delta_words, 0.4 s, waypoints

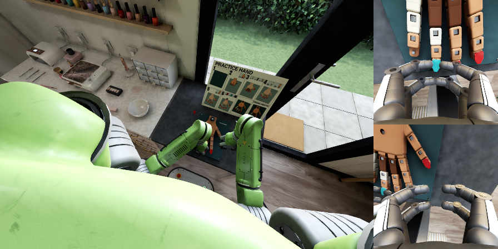R 231 670 200, 0 100 0, 98 0 -18, 22, tips 19 -19 131, 18 19 130, -18 18 130, -18 -18 131. L 61 734 196, 1 100 -6, 86 -3 -51, 10, tips 17 13 131, 18 -13 130, -18 -5 130, -18 5 130. Base. Camera 759, 0 90 45, 100 0 0

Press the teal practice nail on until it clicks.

R right 0t500500500i500500500m500500500r500500500 L left 1 down 9 near 2 tipaway 0 close 10t501483488i500524484m500524482r500478483 B500500500
